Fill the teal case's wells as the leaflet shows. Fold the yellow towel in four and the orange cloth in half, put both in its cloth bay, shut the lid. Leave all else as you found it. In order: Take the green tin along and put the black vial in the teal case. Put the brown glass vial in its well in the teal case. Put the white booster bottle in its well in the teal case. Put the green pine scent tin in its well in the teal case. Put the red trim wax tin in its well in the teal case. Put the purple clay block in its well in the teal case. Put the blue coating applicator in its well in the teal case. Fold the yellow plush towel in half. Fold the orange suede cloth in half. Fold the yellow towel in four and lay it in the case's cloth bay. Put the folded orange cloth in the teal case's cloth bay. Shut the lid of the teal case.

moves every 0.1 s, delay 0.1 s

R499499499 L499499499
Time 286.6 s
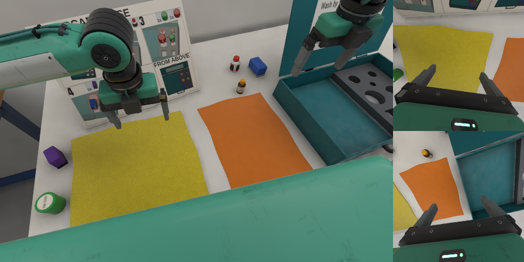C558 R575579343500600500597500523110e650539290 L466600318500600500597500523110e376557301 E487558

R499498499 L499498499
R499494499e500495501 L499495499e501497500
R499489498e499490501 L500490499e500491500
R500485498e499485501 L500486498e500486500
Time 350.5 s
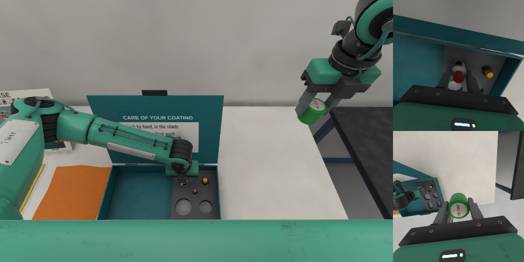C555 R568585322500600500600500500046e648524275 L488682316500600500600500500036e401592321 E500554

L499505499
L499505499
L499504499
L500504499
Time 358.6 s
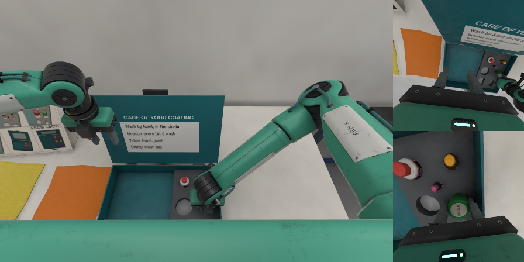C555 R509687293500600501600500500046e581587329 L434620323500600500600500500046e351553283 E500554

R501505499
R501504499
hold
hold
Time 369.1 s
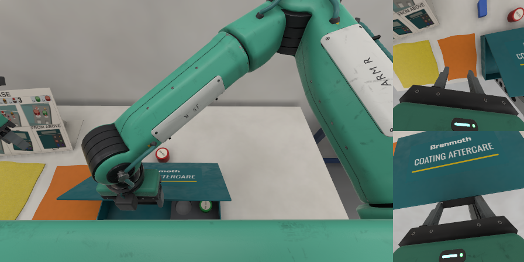C555 R468619278500600491600500499080e542535331 L373616319500600500594500465046e339557232 E500554

hold
hold
L518510504500495500505
L536521511500491500509
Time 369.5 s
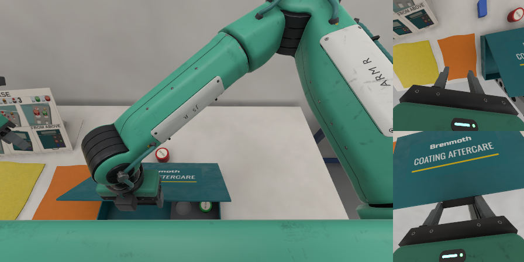C555 R468619278500600491600500499080e542535331 L374616319500600500594500466047e339557234 E500554

L544526514500489500500
L544525514501489500506
L543525513501489500500e505499544
L543525513501489500504e507499548
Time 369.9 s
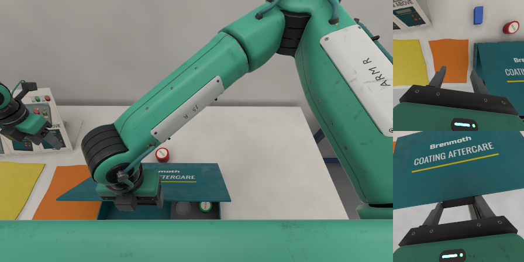C555 R468619278500600490600500499080e542535331 L392628325500600500598500481061e340557252 E500554

L543526513500489500500
L542525513500489499505
L543525513500489499500
L542525513501489500505
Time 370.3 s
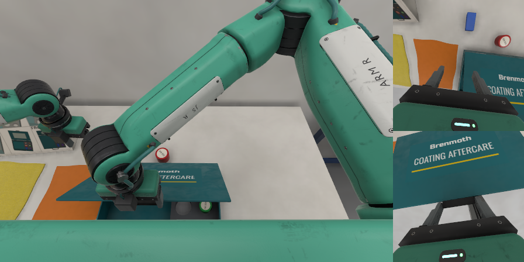C555 R468619278500600490600500499080e542535330 L410639331500600499600500498070e346559272 E500554

L543525513501489500500e523510547
L543525513501489500505e525511545
L542524514501489500500e528514543
L542525513500489499506e529517539
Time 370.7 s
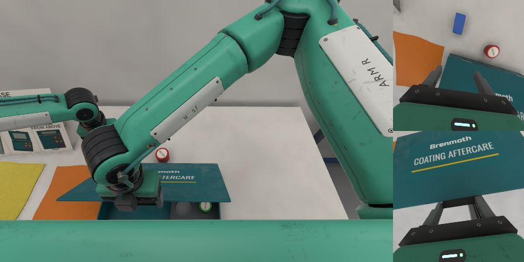C555 R468619278500600490600500499080e541535330 L428651337499600500599501515080e357564292 E500554

L542524513500489499500e532519537
L542525513501489500504e534520535
L543525513501489500500e535521532
L541526513501490500504e537522529
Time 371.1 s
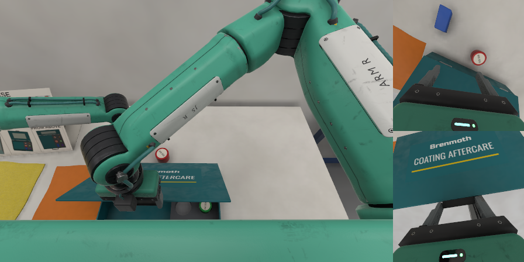C555 R468619278500600490600500499080e541535330 L446662343500600500595500531090e371573307 E500554

L535531511500491500500e534524523
L528533508500493499500e529524516
L515520504501496499500
hold
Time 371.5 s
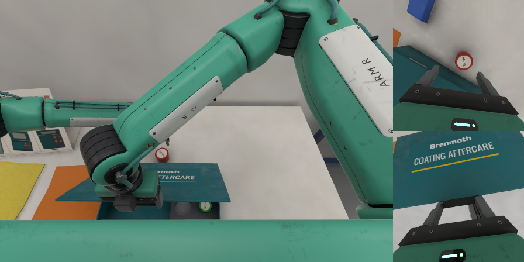C555 R467619278500600490600500499080e541535330 L460675348500600500591500542094e382581314 E500554

hold
hold
L501499499
hold
hold
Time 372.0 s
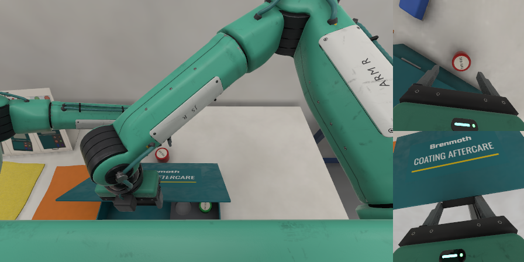C555 R468619278500600490600500499080e541535330 L460676348500600500590500543094e382581314 E500554

L501499500
hold
hold
hold
L505504502
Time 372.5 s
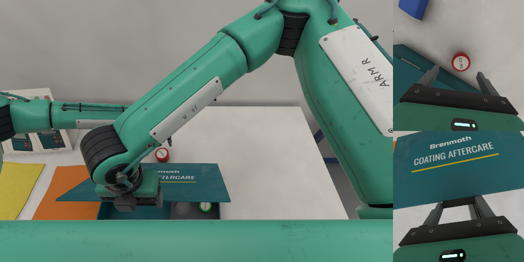C555 R468619278500600490600500499080e541535330 L460676348500600500590500543094e382581314 E500554

L508511505500500501500
L507519504
L503524501
L500526499500500500500
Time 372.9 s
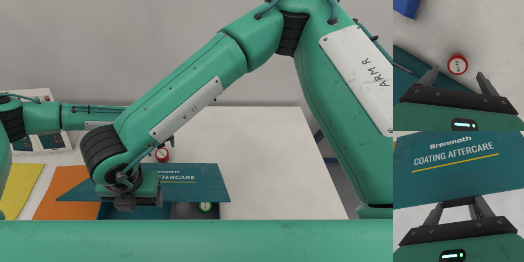C555 R467619278500600490600500499080e541535330 L462684350499600500590501543094e387586315 E500554

L500525499e509512501
L500518499
L501510499
L501504499
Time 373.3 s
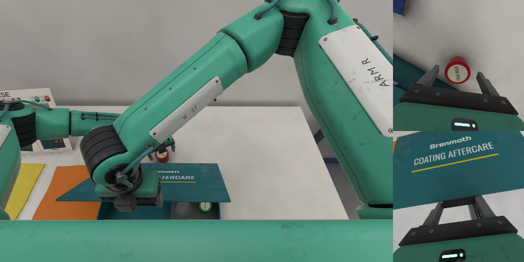C555 R468619278500600490600500499080e541535330 L462692350499600500590501543094e389590315 E500554

hold
hold
L501498499500500500460
hold
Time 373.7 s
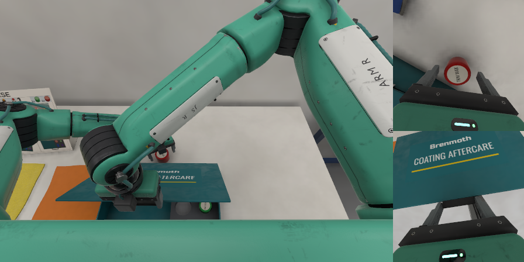C555 R468619278500600490600500499080e541535330 L462692350500600500590500543082e389590315 E500554

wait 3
L501499499500500500492
hold
hold
L500477499
L498455498
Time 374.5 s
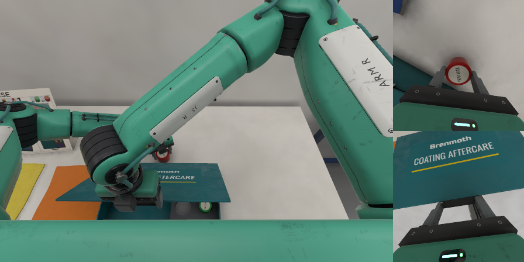C555 R468619278500600490600500499080e541535330 L462692350499600500590501543061e388589315 E500554

L490447495500503500500e478470496
L479453490500506500500e474470491
L468460487500509500500
L461468484500510500500
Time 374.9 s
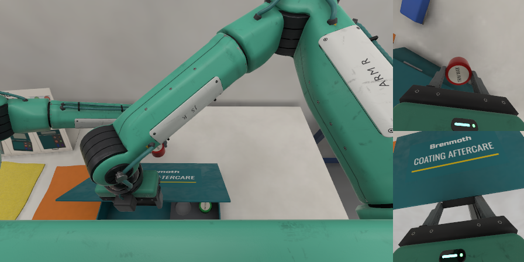C555 R468619278500600490600500499080e541535330 L456671348500600501593500537061e376576311 E500554

L457471483500511501500
L457470483499511501500
L459471483499511500500e468478467
L459471483500511500500e469480463
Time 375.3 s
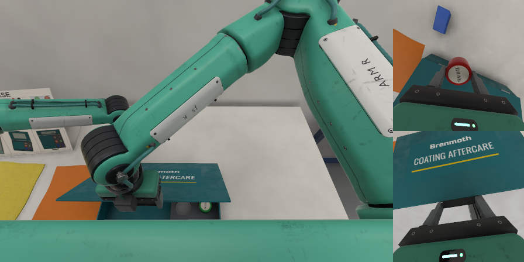C555 R468619278500600490600500499080e541535330 L437658341500600500598500522061e360567296 E500554

L458471483500511500500e470482459
L458471483500511501500e473483458
L458471483500511501500
R501496501 L458470483500511501500
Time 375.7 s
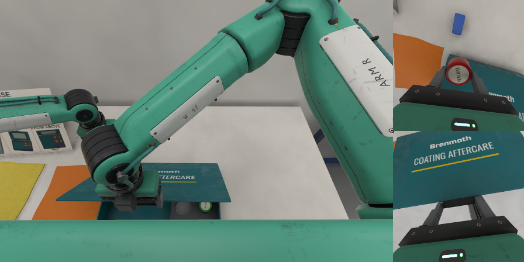C555 R468619278500600490600500499080e542535330 L419646334500600501600500505061e348559277 E500554

R500486514499500500500 L458470484499511500500
R500475528 L458470484499511500500
R500471538 L458471483500511501500
R500474540 L458471483500511501500
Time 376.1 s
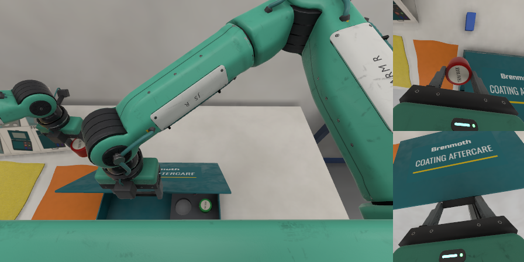C555 R468612286500599488600500500080e549533331 L400633328501600500599499488061e341557255 E500554

R501477543503500500500 L458471483500511500500
R501479545504500500500 L457471484500511500500
R501482547506500500500e512489499 L457471484500511501500
R501486548507500500500e509491499 L461473485500510501500
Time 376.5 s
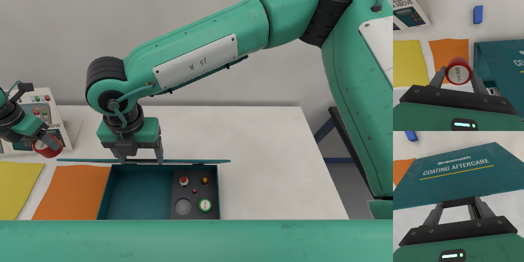C555 R468603305500600491600500500080e557530332 L381621321501600501596499472061e339557236 E500554

R501489549507500500500e507493499 L476483490
R502492550507500500500e505497499 L492493496500502500500
R502496551507500500500e503500500
R502499550507500500500e501501500 L502499501
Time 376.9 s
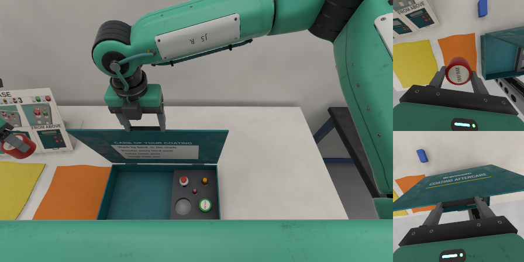C555 R468599326500600499600500500080e560528332 L373616318501600501594500465061e339558231 E500554

R502503549507500500500
R502505549507500500500
R502509547506500500500
R503510543506500500500
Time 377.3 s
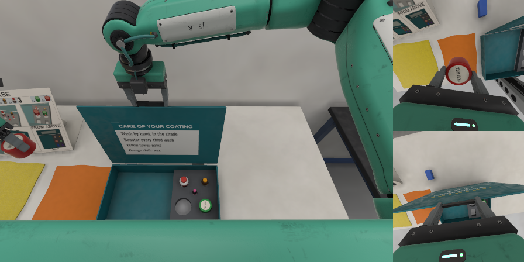C555 R468600347500600508600500499080e559531332 L373616318501600500594500465061e339558230 E500554

R503507526505500500500
R502503509
R502500499
hold
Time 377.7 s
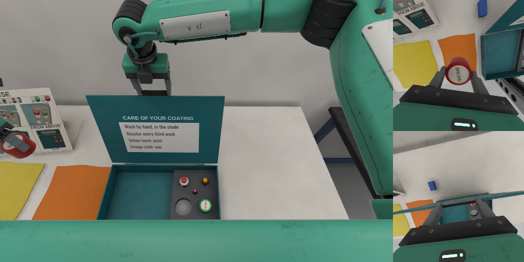C555 R468602357500599512600500499080e559532332 L373616318501600500594500465061e339558230 E500554

hold
hold
R502500499500500500520 L522508495500498501500
R503497498 L543517489500496501500
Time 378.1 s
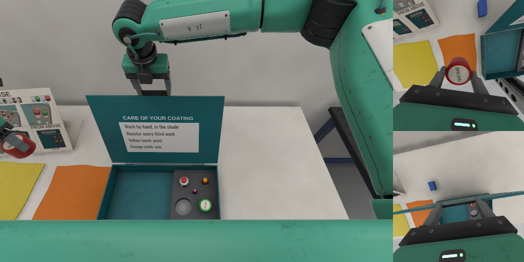C555 R468602357500599512600500499080e559532332 L374616318501600501594500465061e339558231 E500554

R509482492 L553521487500496500500
R516470485500500500500 L552520487500496499500
R531481482499500500500 L552521487500496500500
R544501483498499500500e541495497 L551521487500496500500
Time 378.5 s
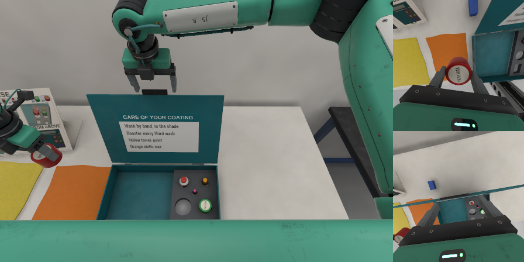C555 R475595352500599512600500499100e567527331 L398627312500600500596501472061e339557241 E500554

R552512485498500500500 L552521488500495500500e504500543
R553514485498500500500 L552520488500495500500e507500548
R552514483497500500500 L552520488500496499500e512502553
R551513483 L551521487500496499500e517507556
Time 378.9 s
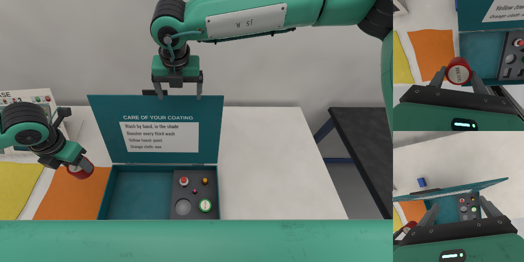C555 R494600347499600510600501500100e587528328 L417636308499600500598501478061e342558262 E500554

R551513483498500499500 L550520487500496500500
R551513483498500499500 L550520487500496500500
R552513483497500500500 L551521487500495500500
R552513484 L551521487500495500500
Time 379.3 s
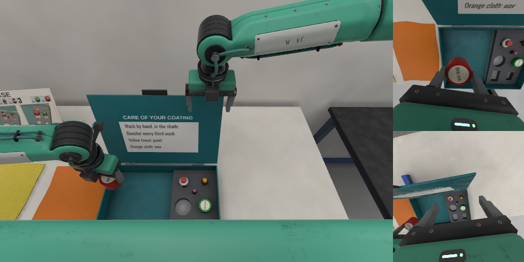C555 R515606340500600507600500500100e608532321 L438645303499600500599501484061e354566288 E500554

R552513484498500499500 L551521488500496500500e542527553
R552513483498499499500 L551521488500496499500e549529548
R550513483498499500500 L550520488500495499500e550530541
R550513483498500500500 L550520487500495500500
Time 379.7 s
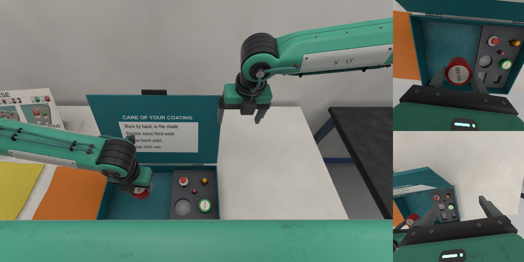C555 R537611333500600504600500501100e628537309 L460655298499600500600501491061e373578308 E500554

R551513484498500499500e540511463 L550522487500496500500
R551513484498500499500e537511460 L549522488500496500500
R550513484498500499500e536513457 L540525490500497499500
R546512484498500499500e531514458 L530530493500498499500
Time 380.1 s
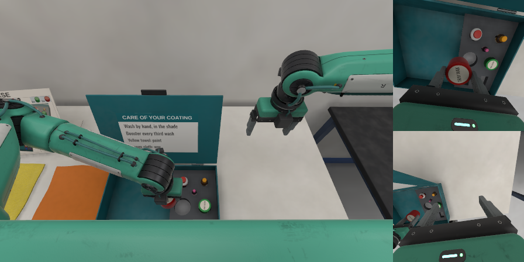C555 R558617327500600502600500501100e644542291 L481665293498600499600502497061e396593318 E500554

R528507489 L515534496
L504533498501499500500
R498499499 L497520499
L497506500
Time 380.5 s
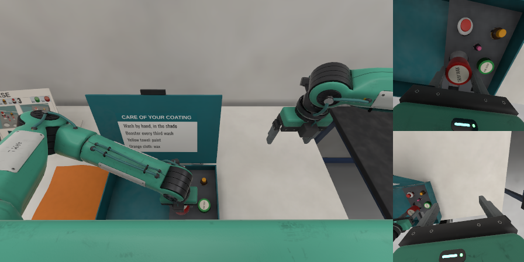C555 R568620324500600500600500501100e649544284 L487679291498600500600502499061e400602317 E500554

hold
hold
L500499498
hold
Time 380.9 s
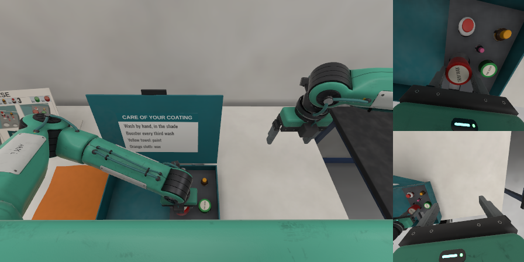C555 R568620324500600500600500501100e649544284 L487679291499600500600501499061e401602317 E500554

R497498500 L498500499
L497500499
hold
hold
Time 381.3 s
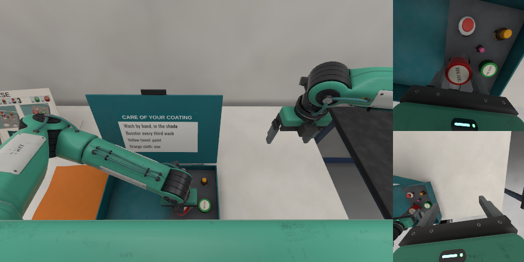C555 R568620324500600500600500501100e649544284 L486679291499600500600501499061e400602316 E500554

hold
L500500500
L500502501
L500503502
L500503502
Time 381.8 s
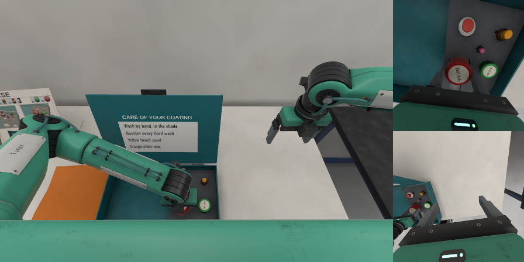C555 R568620324500600500600500501100e649544284 L487680292499600500600501499061e400602316 E500554

L500503502
L500504501e501498501
L500505500e501499501
L499505500e500501500
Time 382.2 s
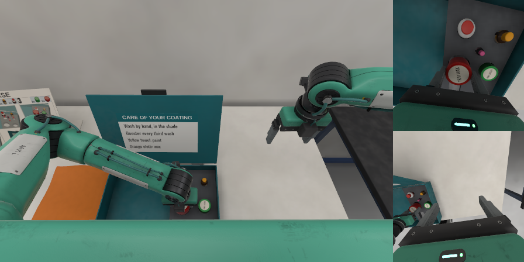C555 R568620324500600500600500501100e649544284 L487683293499600500600501499061e401602316 E500554

L499505499e500502499
L499504499
L500505499
L500505499
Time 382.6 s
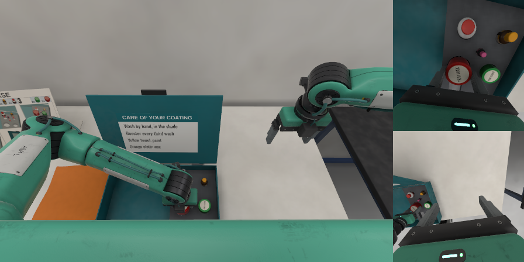C555 R568620324500600500600500501100e649544284 L487685293499600500600501499061e401604316 E500554

L499505499
L499504499
L499504499
L499505499
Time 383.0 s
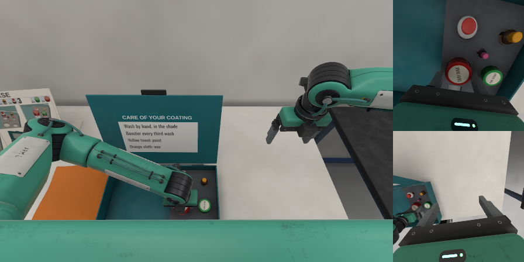C555 R568620324500600500600500501100e649544284 L487688293499600500600501499061e401605315 E500554

L499504499
hold
hold
hold
L500499499500500500510
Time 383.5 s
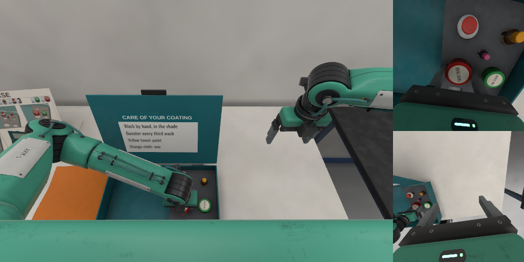C555 R568620324500600500600500501100e649544284 L487689293499600500600501499061e402605315 E500554

L500499499500500500509
hold
hold
L499487499
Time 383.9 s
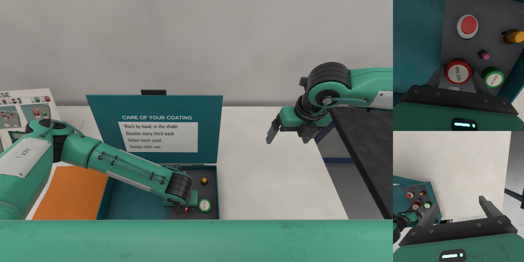C555 R568620324500600500600500501100e649544284 L487689293499600500600501499070e402605315 E500554

L499465499e495482509
L498449499500500500496e495474512
L498444499e495473512
L491447500500499500496e488472508
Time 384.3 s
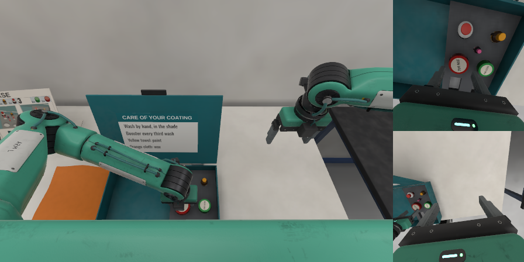C555 R568620324500600500600500501100e649544284 L487670293499600500600501499066e400596319 E500554

L478456501e475470501
R498499499 L463470503500498500500e459472490
L451488504500496500500e446479476
L445501504499496500500e441483465
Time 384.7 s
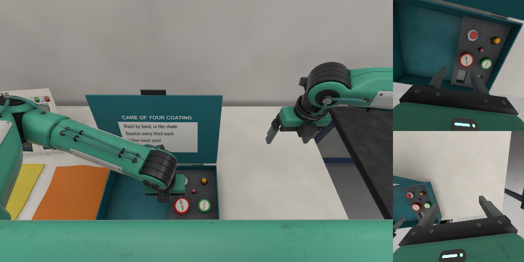C555 R568620324500600500600500501100e649544284 L473657295499600500600501502062e384585315 E500554

L443506505500496500500e442481459
L444507505500496500500e446480455
L445506505500496500500e451479452
L445506505500496500500
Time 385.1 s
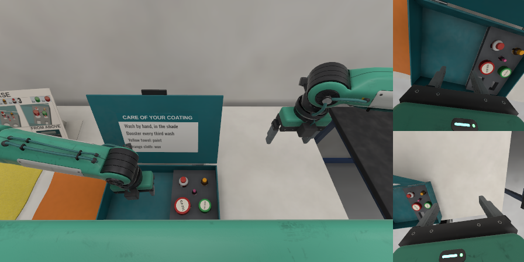C555 R568620324500600500600500501100e649544284 L449660297500600500600500508062e360577295 E500554

L445506505500496500500
L444506505500496501500
L444506505500496501500
L445506506500496500500
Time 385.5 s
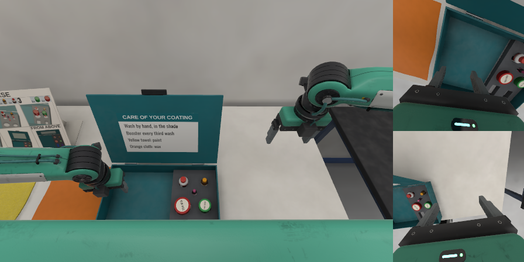C555 R568620324500600500600500501100e649544284 L425663300499600499599501514062e345569271 E500554

L446506506501496500500
L445507506501496500500
L445507505500497500500
L444506505500497500500
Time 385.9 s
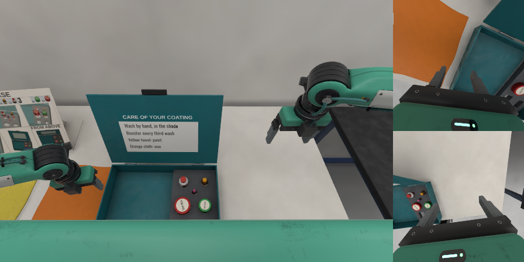C555 R568620324500600500600500501100e649544285 L401666303500600499598500519062e339563251 E500554

L446506505500496501500
L446506505500496501500
L446506505500496500500
L445506505500496500500
